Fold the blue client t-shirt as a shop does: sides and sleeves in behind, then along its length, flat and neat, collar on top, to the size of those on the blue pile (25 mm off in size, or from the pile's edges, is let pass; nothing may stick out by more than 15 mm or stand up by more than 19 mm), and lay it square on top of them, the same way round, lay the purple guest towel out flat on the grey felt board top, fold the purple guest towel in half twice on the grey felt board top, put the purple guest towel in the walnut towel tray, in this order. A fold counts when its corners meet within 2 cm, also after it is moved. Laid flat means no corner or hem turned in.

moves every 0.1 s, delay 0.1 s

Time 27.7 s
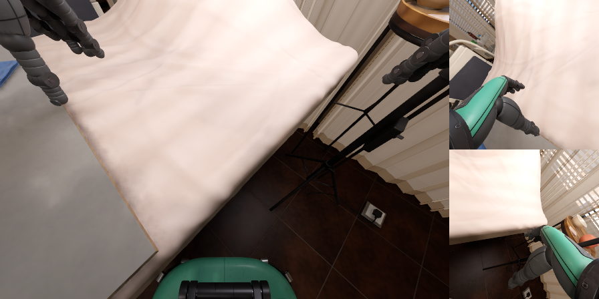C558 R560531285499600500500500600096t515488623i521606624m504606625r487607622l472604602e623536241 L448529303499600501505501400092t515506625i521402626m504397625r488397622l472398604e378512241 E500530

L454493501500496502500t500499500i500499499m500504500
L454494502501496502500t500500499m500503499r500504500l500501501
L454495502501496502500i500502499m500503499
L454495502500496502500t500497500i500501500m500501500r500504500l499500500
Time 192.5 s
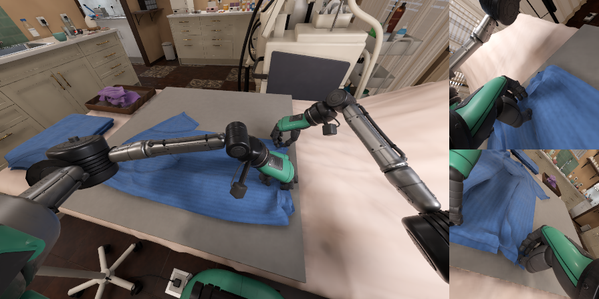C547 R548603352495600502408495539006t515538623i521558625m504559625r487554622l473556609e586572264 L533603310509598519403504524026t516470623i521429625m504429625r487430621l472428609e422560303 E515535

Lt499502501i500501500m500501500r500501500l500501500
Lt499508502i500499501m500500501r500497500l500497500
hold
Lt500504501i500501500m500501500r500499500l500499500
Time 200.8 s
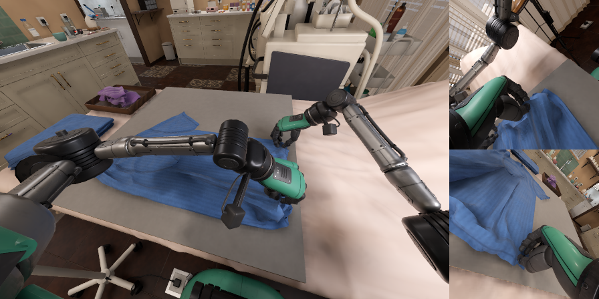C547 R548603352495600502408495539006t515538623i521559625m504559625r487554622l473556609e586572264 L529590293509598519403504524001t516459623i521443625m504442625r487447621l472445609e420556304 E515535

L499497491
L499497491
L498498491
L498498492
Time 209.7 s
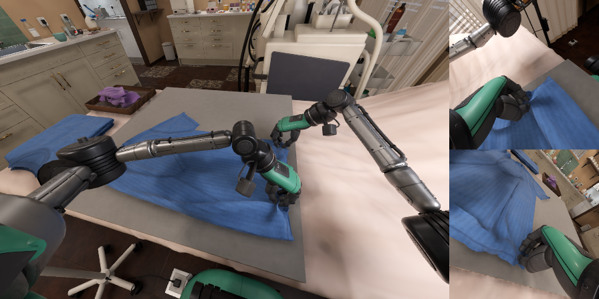C547 R548603352495600502408495539006t515537623i521559625m504559625r487554622l473556609e586572264 L532602297499600494403500523000t515458623i521443625m504443625r487447621l472445609e426562304 E515535

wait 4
L500500500
Lt501493498i500504499
L501500500t501490496i500506498m501502499
Lt501493497i500505498
L502500500t500495498i500503499
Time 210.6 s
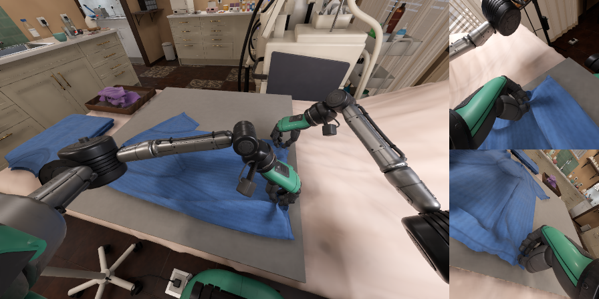C547 R548603352495600502408495539006t515537623i521559625m504559625r487554622l473556609e586572264 L532602297499600495403500523000t516457623i521443625m504443625r487447621l472445609e426562304 E515535

L503501500t500496499m500501500
L504501500t500499500i500502500m499500500r500498500l500498500
L504500500t499506501i500498500m500497500r500493500l500494500
L503500500t499509501i500496500m500496500r500492500
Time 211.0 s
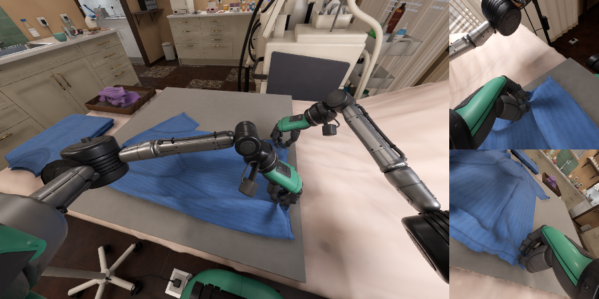C547 R548603352495600502408495539006t515537623i521559625m504559625r487554622l473556609e586572264 L533602297499600495403500524000t516458623i521443625m504443625r487447621l472445609e427562304 E515535

L503500500t499509501i500496501l500494500
L503500500t500510501i500495501m500496501r500495500l500494500
L503500499t500508500r500496500l500495500
L503500499t500507500i500496500m500496500r500495500l500495500
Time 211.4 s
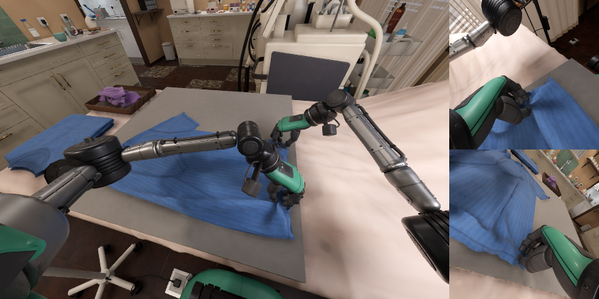C547 R548603352495600502408495539006t515537623i521559625m504559625r487554622l473556609e586572264 L534602297499600495403500524014t515468624i521439626m504439625r487439621l472437609e429562304 E515535

L503500499t500502500r500497500
L503500500t500502500i500496500m500496500r500496500l500496500
L502500500i500496500m500496500r500497500l500497500
L502500500t500503500i500496500m500496500r500496500l500496500
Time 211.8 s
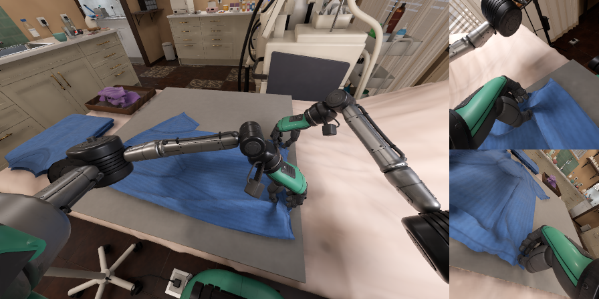C547 R548603352495600502408495539006t515537623i521559625m504559625r487554622l473556609e586572264 L535602297499600495403500524024t515474624i521434626m504434625r487434621l472432609e430562305 E515535

L502500499i500497500m500497500
L502500499t500503500i500496500m500496500r500496500l500496500
Lt500503500
L501500500t500504500i500496500m500496500r500496500l500496500
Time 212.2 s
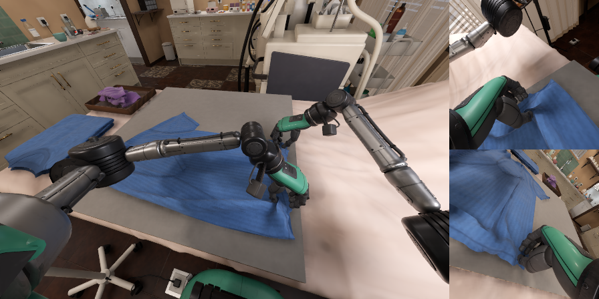C547 R548603352495600502408495539006t515537623i521559625m504559625r487554622l473556609e586572264 L536602296499600495403500523032t515477624i521430626m504430625r487429621l472427610e430562305 E515535

L501500499
Lt500504500i500496500m500496500r500496500l500496500
L501499498502500499500
L500494496506500498500
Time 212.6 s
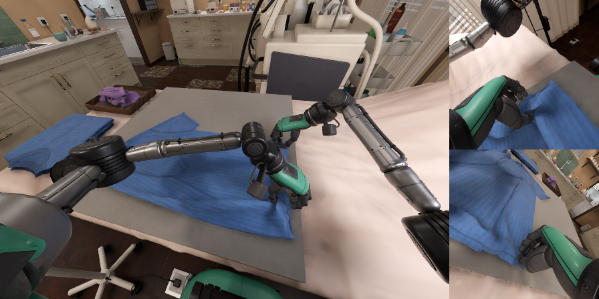C547 R548603352495600502408495539006t515537623i521559625m504559625r487554622l473556609e586572264 L536602296499600495403500523040t514481624i521425626m504425625r487425621l472423610e431562305 E515535

L499489495508500498500
L499487495507500498500
L499487495506500498500t501501500m500499500r500499500l500499500e497491503
L498487495505500498500
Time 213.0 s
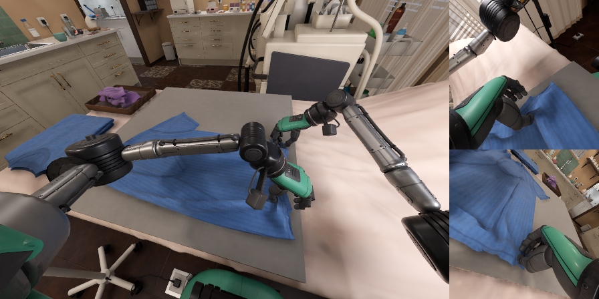C547 R548603352495600502408495539006t515537623i521559625m504559625r487554622l473556609e586572264 L536599295501600504403500523044t514482624i521423626m504423625r487423621l472421610e429561305 E515535

L498487496505500499500
L498488497504500499500
L498490497503500500500
L498493498502500500500
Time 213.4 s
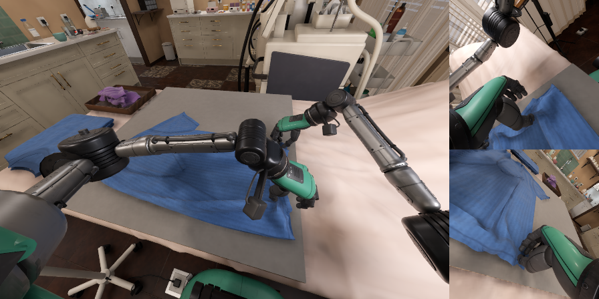C547 R548603352495600502408495539006t515537623i521559625m504559625r487554622l473556609e586572264 L535593293504599511403501524045t515483624i521423626m504423625r487422621l472420610e428558306 E515535

L499495499
hold
hold
hold
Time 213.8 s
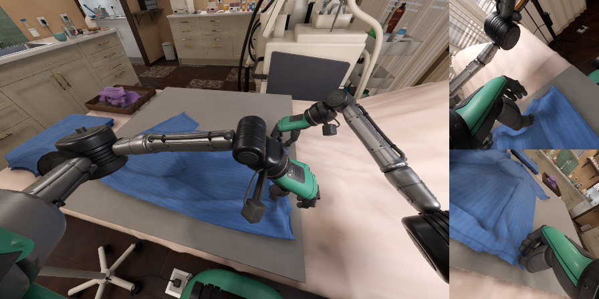C547 R548603352495600502408495539006t515537623i521559625m504559625r487554622l473556609e586572264 L535591292504599513403501523045t515483624i521423626m504423625r487422621l472420610e428557306 E515535

L499502498
L496504495499500500500
L493507492497500500500
L490509490495500500500
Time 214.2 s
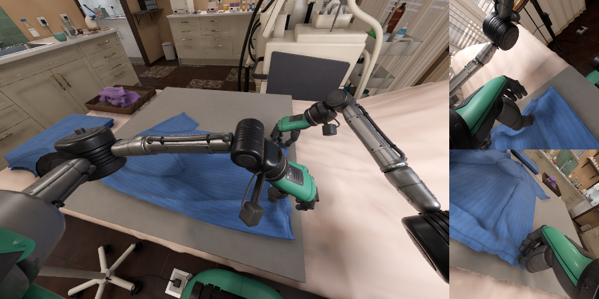C547 R548603352495600502408495539006t515537623i521559625m504559625r487554622l473556609e586572264 L534592291504599512403501523045t515483624i521423626m504423625r487422621l472420610e427557306 E515535

L488511487494500500500
L487513486494500501500
L488513486495500501500
L490511488495500500500
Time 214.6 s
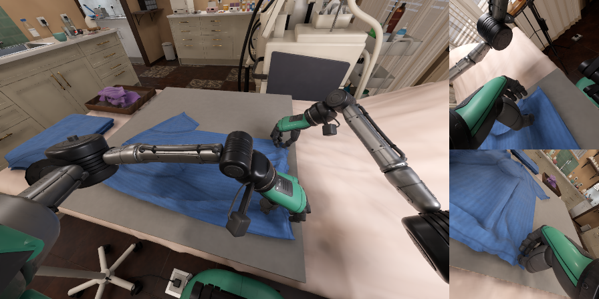C547 R548603352495600502408495539006t515537623i521559625m504559625r487554622l473556609e586572264 L529597285503600504403502523045t515483624i521423626m504423625r487422621l472420610e422560303 E515535

L492508491496500500500
L494506494
L497503497499500501500
hold
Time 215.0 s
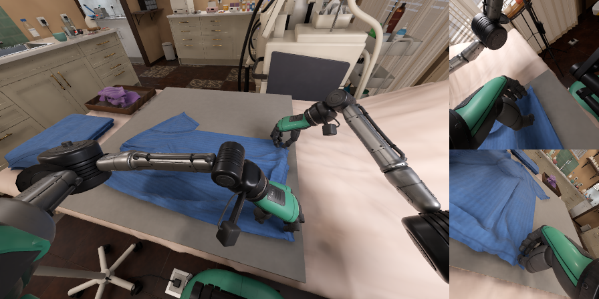C547 R548603352495600502408495539006t515537623i521559625m504559625r487554622l473556609e586572264 L526600282503600500403503523045t515483624i521423626m504423625r487422621l472420610e418562301 E515535

hold
hold
L500504500
L500509500
L500508500
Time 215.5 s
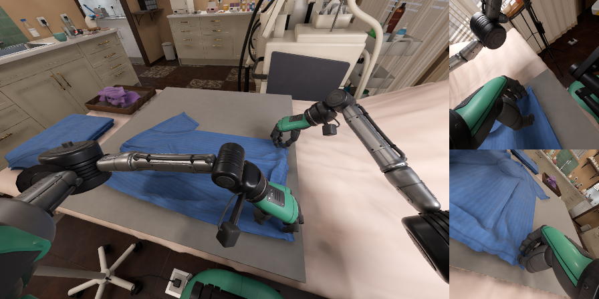C547 R548603352495600502408495539006t515537623i521559625m504559625r487554622l473556609e586572264 L525601282503600500403503523045t515483624i521423626m504423625r487422621l472420610e418562301 E515535

hold
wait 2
L500501500
L500502500
hold
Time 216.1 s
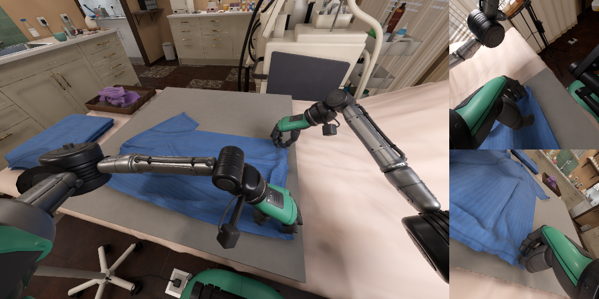C547 R548603352495600502408495539006t515537623i521559625m504559625r487554622l473556609e586572264 L525603282503600500403503523045t515483624i521423626m504423625r487422621l472420610e418563300 E515535

hold
hold
L500502500t500501500
L500503500
hold
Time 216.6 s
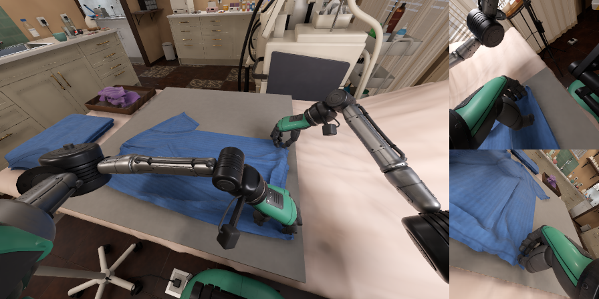C547 R548603352495600502408495539006t515537623i521559625m504559625r487554622l473556609e586572264 L525604282503600500403503523045t515483624i521423626m504423625r487422621l472420610e418563300 E515535

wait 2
R501503500 Li500499500
L500502498
R502503501 L500502496t500501501
L500502495
R503503502t499496501 L499502493
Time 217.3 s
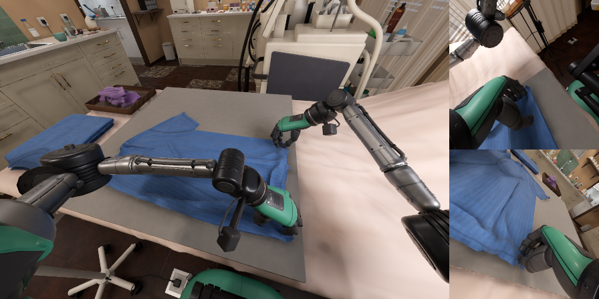C547 R549603353495600502408495539006t516537623i521559625m504559625r487554622l473556609e586571264 L525604281503600500403503523046t513484624i521423626m504423625r487422621l472420610e418563300 E515535

R504503502 L499502492t503501501m500501501
R504503503 L499502491t504500500
R504503503 L499502491t505500500
R504503503 L499502492t506500500
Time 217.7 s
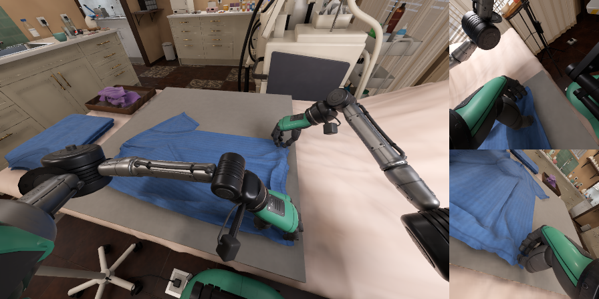C547 R550603354495600502408495539007t517537623i521559625m504559625r487554622l473556609e586571265 L525604278502600500403502523046t512485625i521423626m504424626r487422621l472420610e418564300 E515535

R504503503 L500501492t505499500m500499500
R503503503 L500501492
R503503502 L500501492
R503503502 L499501493m501499500
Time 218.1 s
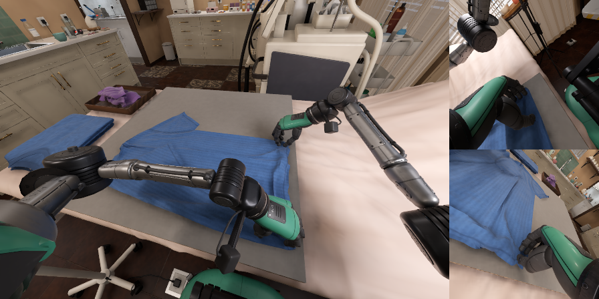C547 R550603354495600502408495539007t517537623i521559625m504559625r487554622l473556609e585570265 L525604275503600500403503523046t517484625i521423626m504424626r487422621l472420610e419564300 E515535

R504503502 L499501493t500499500
R503503502 L500501495
R503503502 L500501496t500499500m500499500
Lt500499499
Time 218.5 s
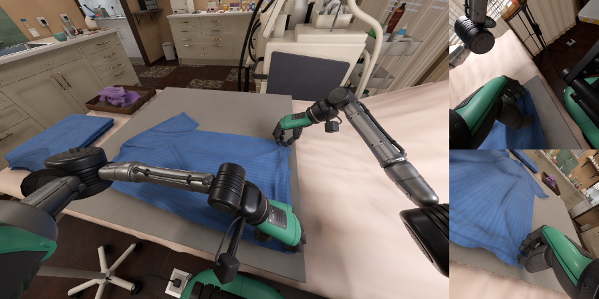C547 R551603355495600502408495539007t517537623i521559625m504559625r487554622l473556609e585570266 L525604273503600500403503523046t516484625i521423626m504423625r487422621l472420610e419565299 E515535

hold
Lm500499500
hold
hold
Lm500499500
Li500501500
Lt500499501
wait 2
Li500499500
hold
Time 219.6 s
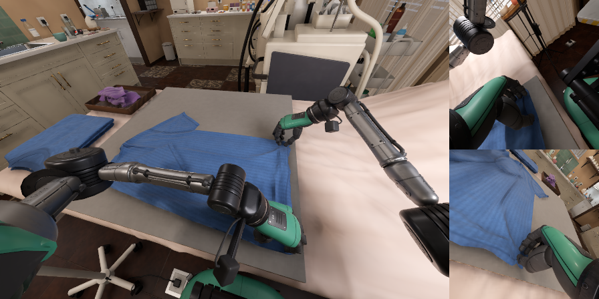C547 R551603355495600502408495539007t517537623i521559625m504559625r487554622l473556609e585569266 L524604272503600500403503523045t515483625i521423626m504422625r487422621l472420610e419565299 E515535

Rl500501500
Rt498495501i500502501m500501500r500504500l500504500
R502503500t498494501i500503501m500503500r500508500l500507500 L501500501
Rt498493501i500504500m500504500r500509500l500509500 Lt500500499m500500501
Rt497493501i500504500m500504500
R501503500t497492501
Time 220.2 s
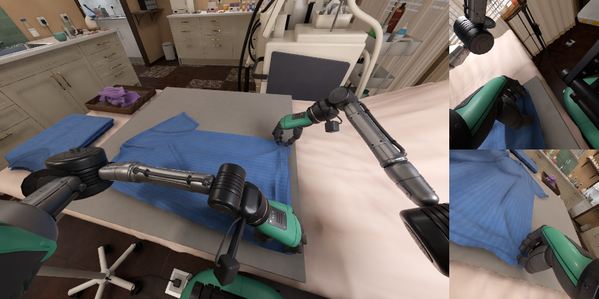C547 R551603355495600502408495539010t517536623i521561625m504562625r487562622l473564609e585569266 L525604272502600500403502523045t515483624i521423626m504423625r487422621l472420610e419565299 E515535

Rt497489502i500505501m500505501r500502500l500503500
R501502499t497488502r500502500l500502500 L500500502
R501502498t497485502i500507500m500507500r500504500l500504500 L500499503t500500501
R501501497t498486502 L501498503
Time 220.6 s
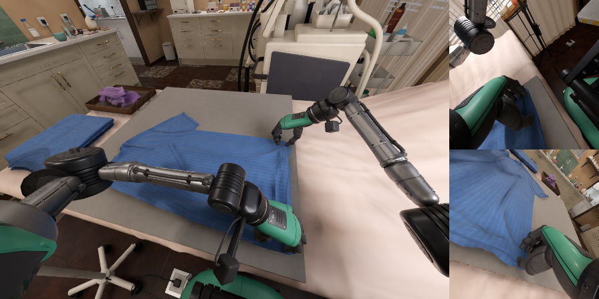C547 R551603355495600502408495539020t515531624i521566626m504566625r487565622l472568609e585569266 L525604273503600500403503523045t515483624i521423626m504423626r487422621l472420610e419565299 E515535

R501500497t499485501i500506500m500504500r500504500l500504500 L501497503
R501499497t500487501i500502500m500501500r500503500l500503500 L500496503
R499497498t501489500i500502500m500502500r500505500l500505500 L500494504
R498493498 L499492504
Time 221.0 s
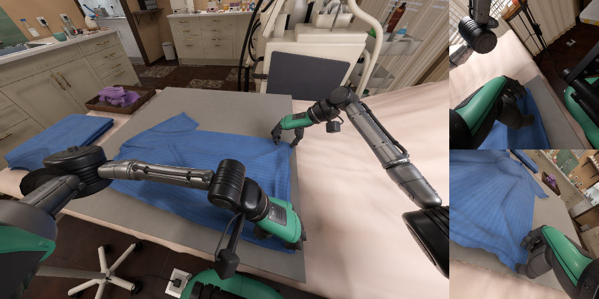C547 R551603354496600502408495539040t513516625i521572625m504571625r487570622l472572609e586570265 L524602274502600500403503523046t515483625i521423626m504423626r487422621l472420610e419564299 E515535

R497489498t501500499i500503500m500503500r500504500l500504500 L499489503
R497487498t501505499i500502500 L498488502e498491503
R497486498t501505500i500503500m500503500r500503500l500503500 L497487503
R498486499 L497486503
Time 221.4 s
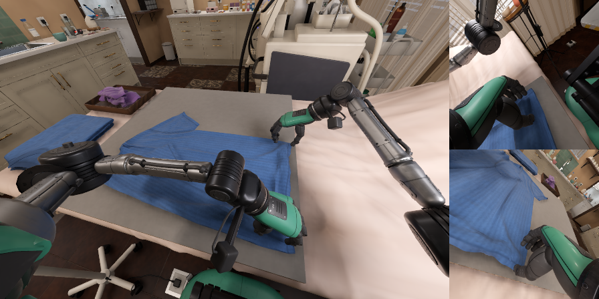C547 R550598353495600502408495539043t515516624i521574625m504574625r487575622l472577609e586570265 L524598275503600500403503523046t515483625i521423626m504423626r487422621l472420610e418562301 E515535

R497487499t500500501i500502500m500503500r500502500l500502500 L498487502
R497487499 L498488501
R498490499t500499500i500501500r500501500l500501500 L498490501
R499493499r500501500 L499492501
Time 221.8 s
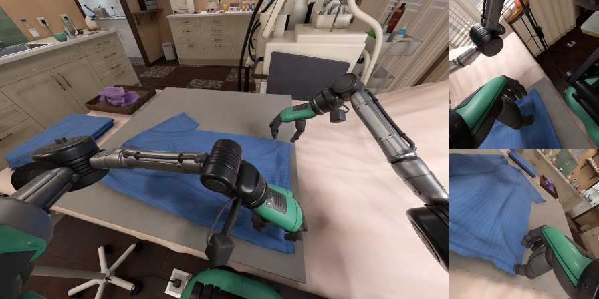C547 R549593353495600502408495539045t515516625i521576625m504577625r487577622l472579609e587568266 L523593276503600500403503523046t515483625i521423626m504423626r487422621l472420610e417559301 E515535

R499495500 L499496501
hold
hold
hold
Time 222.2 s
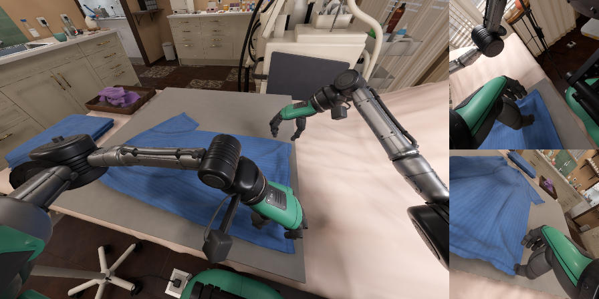C547 R549591353495600502408495539046t515516625i521577625m504577625r487578622l472579609e587567266 L523591276503600500403503523046t515483625i521423626m504423626r487422621l472420610e417558302 E515535

B500500504
B500500518
B500500536
L499499500 B500500550
B500500554
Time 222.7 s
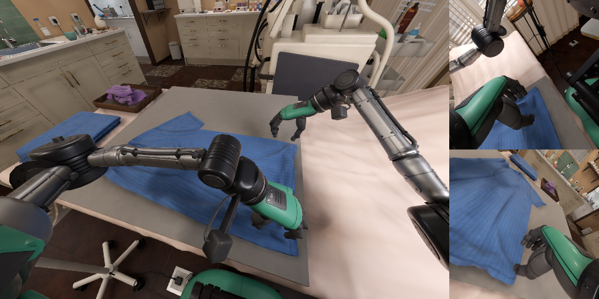C547 R549592353495600502408495539046t515516625i521577625m504577625r487578622l472579609e586567266 L522591277502600500403502523046t515483625i521423626m504423626r487422621l472420610e417558302 E515535

B500500547
B500500531
R501500499
B500500503
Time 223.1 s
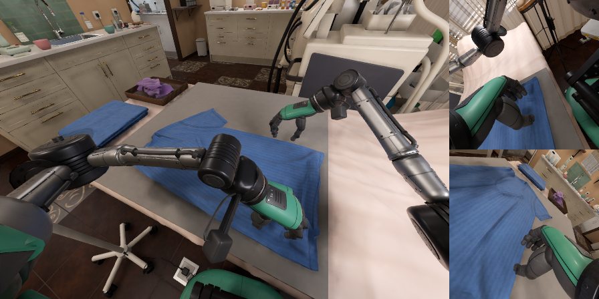C547 R549592353496600502408495539046t515516625i521577625m504577625r487578622l472579609e587567266 L523591276503600500403503523046t515483625i521423626m504423626r487422621l472420610e418558302 E515535

B500500502
B500500504
B500500505
B500500507
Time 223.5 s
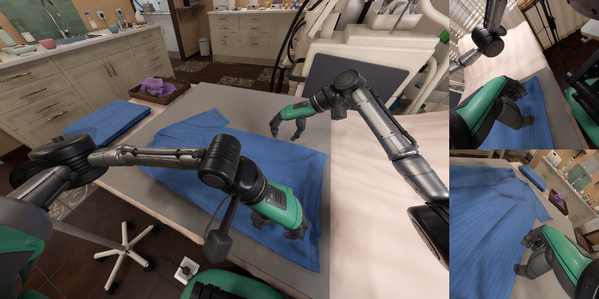C547 R549592353495600502408495539046t515516625i521577625m504577625r487578622l472579609e587567266 L523591276503600500403503523046t515483625i521423626m504423626r487422621l472420610e417558302 E515535

B500500509
B500500511
B500500512
B500500513
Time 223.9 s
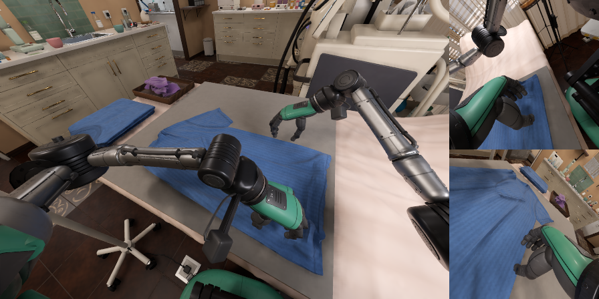C547 R549592353495600502408495539046t515516625i521577625m504577625r487578622l472579609e587567266 L523591276503600500403503523046t515483625i521423626m504423626r487422621l472420610e417558302 E515535

B500500513
B500500515
B500500516
B500500517
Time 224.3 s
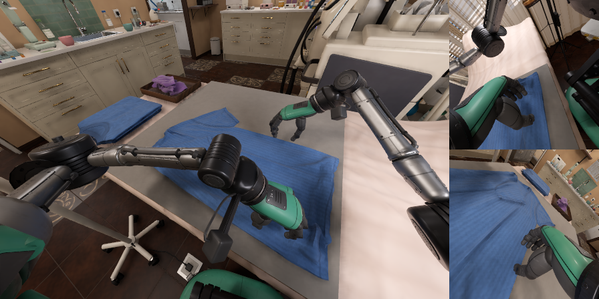C547 R549592353495600502408495539046t515516625i521577625m504577625r487578622l472579609e587567266 L523591276503600500403503523046t515483625i521423626m504422626r487422621l472420610e417558302 E515535

B500500517
B500500518
B500500518
B500500518
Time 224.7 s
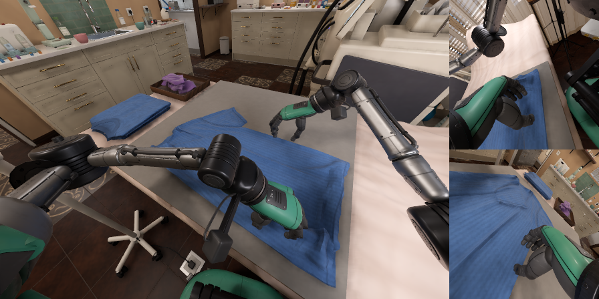C547 R549592353495600502408495539046t515516625i521577625m504577625r487578622l472579609e587567266 L523591276503600500403503523046t515483625i521423626m504423626r487422621l472420610e417558302 E515535

B500500518
B500500518
B500500518
B500500518
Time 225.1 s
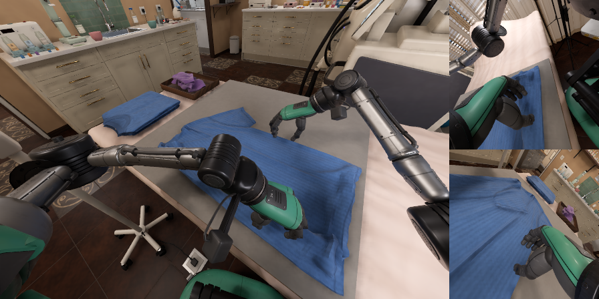C547 R549592353495600502408495539046t515516625i521577625m504577625r487578622l472579609e587567266 L523591276503600500403503523046t515483625i521423626m504423626r487422621l472420610e417558302 E515535

B500500518
B500500517
B500500516
B500500515
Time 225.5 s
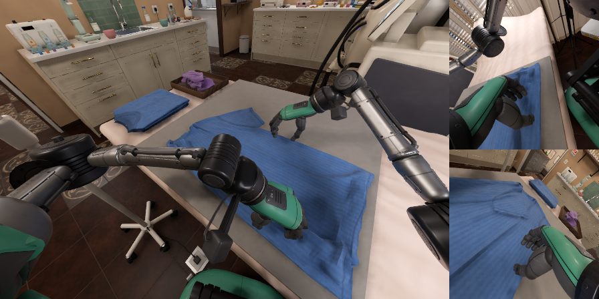C547 R549592353495600502408495539046t515516625i521577625m504577625r487578622l472579609e587567266 L523591276503600500403503523046t515483625i521423626m504423626r487422621l472420610e417558302 E515535

B500500514
B500500513
B500500512
B500500511
